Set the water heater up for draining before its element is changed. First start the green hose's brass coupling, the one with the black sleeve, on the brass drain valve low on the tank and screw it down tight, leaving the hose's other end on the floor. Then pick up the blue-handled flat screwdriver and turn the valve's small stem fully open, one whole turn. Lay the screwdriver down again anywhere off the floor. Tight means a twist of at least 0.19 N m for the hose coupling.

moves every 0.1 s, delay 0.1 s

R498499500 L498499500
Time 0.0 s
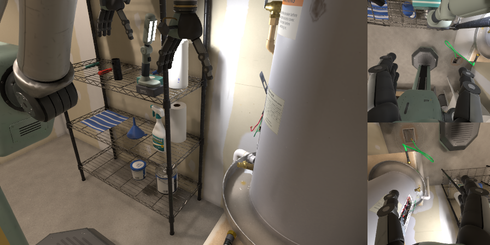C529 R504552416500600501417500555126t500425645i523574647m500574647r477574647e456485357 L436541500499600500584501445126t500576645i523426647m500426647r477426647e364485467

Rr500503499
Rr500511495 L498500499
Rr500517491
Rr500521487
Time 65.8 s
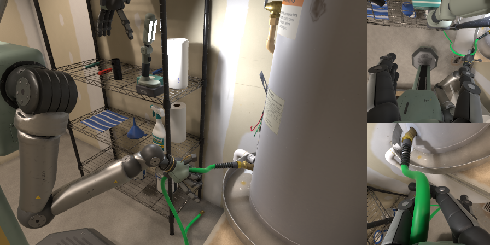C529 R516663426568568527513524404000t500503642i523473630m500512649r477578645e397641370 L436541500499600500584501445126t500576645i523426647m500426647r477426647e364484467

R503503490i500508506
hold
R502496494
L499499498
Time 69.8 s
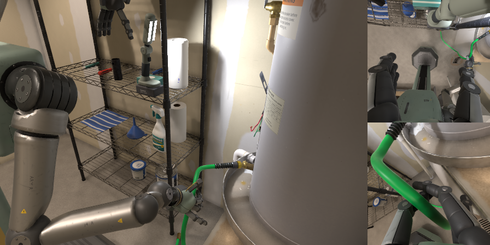C529 R514674411550568554551527418000t500503642i523479635m500512649r477578645e407635346 L436541500499600500584501445126t500576645i523426647m500426647r477426647e364485467

hold
hold
hold
hold
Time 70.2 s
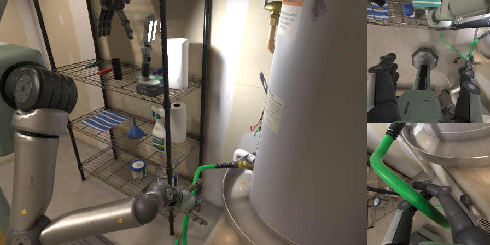C529 R514675411550568554551527418000t500503642i523479635m500512649r477578645e408635347 L436541500499600500584501445126t500576645i523426647m500426647r477426647e364485467

hold
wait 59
Re502496493
Re504491484
Re506488478
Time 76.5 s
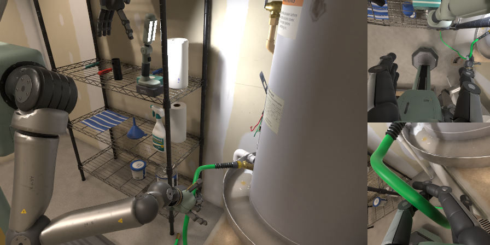C529 R514675411550568554551527418000t500503642i523479635m500512649r477578645e408635346 L436541500499600500584501445126t500576645i523426647m500426647r477426647e364485467

R499502500501501498500t500518487i500504502m500471485r500502499e500492486
R499510504502504496500t500497498i500523509m500490493r500511494
R497517507503507494500t500470503i500545512m500515497r500518489
R497520509503508494500t500458503i500553509m500526498r500515491
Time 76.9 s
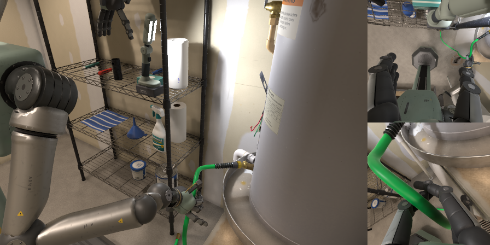C529 R515677411553566553549527417000t500502642i523485637m500512649r477580644e407632342 L436541500499600500584501445126t500576645i523426647m500426647r477426647e364485467

R497520511502509494500t500459502r500513491
R498519512501509495500t500466498r500510492
R497519513501509497500t500476497
R497518514501508498500t500484497
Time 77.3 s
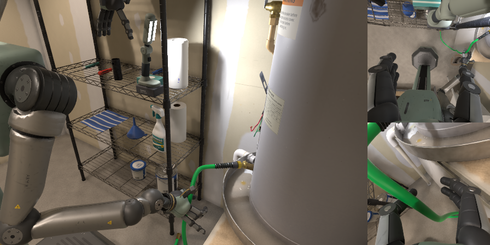C529 R514686416565560547541526412056t500462645i523535647m500536647r477598633e395636355 L436541500499600500584501445126t500576645i523426647m500426647r477426647e364485467

R496518516501508499500t500492498e491505524
R497516516500509500500t500498499i500501500e496504517
R496515518500509501500t500502501e500503512
R495514519500507501500t500508502e503503510
